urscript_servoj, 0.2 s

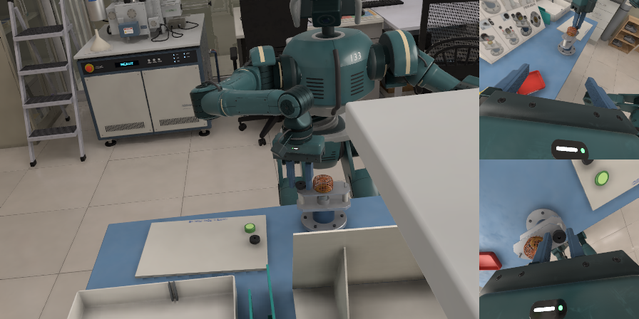R joints 98 33 -84 79 -85 101 72, 533 -181 118, 0 1 -100, -42 -91 0, 30. L joints 42 47 -5 109 -78 85 -29, 463 206 205, 32 -83 -46, -94 -34 -4, 110. Torso joints 313. Camera 1476 -317 719, -88 0 -48, 6 99 -10
servoj([1.7074, 0.5798, -1.4695, 1.3787, -1.4838, 1.7629, 1.2510]) # right
rq_move(186) # right
servoj([0.7274, 0.8152, -0.0820, 1.9108, -1.3654, 1.4882, -0.4991]) # left
rq_move(0) # left
set_torso([0.313])

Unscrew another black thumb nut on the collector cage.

servoj([1.7091, 0.5831, -1.4732, 1.3779, -1.4756, 1.7558, 1.7277]) # right
rq_move(207) # right
servoj([0.7254, 0.8153, -0.0815, 1.9109, -1.3657, 1.4872, -0.5007]) # left
